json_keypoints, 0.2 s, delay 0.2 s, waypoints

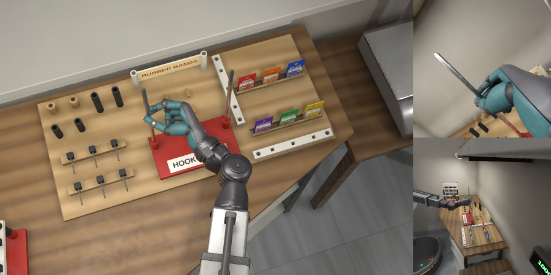R 720 -160 229, 49 87 -8, 87 -49 8, 5, tips 16 41 122, 21 61 121, 3 60 122, -9 31 78, -19 32 71. Camera 230 -79 1324, 33 -15 -93, -39 -92 1
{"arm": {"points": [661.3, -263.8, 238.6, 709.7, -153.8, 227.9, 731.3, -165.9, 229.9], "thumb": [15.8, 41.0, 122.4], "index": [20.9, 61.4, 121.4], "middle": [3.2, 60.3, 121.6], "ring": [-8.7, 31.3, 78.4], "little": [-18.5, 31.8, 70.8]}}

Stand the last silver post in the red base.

{"arm": {"points": [660.8, -262.8, 233.3, 711.5, -154.0, 224.3, 728.9, -163.8, 225.7], "thumb": [16.4, 55.1, 116.6], "index": [21.2, 55.3, 120.1], "middle": [3.9, 54.5, 119.3], "ring": [-8.6, 31.0, 78.5], "little": [-18.1, 32.1, 71.2]}}
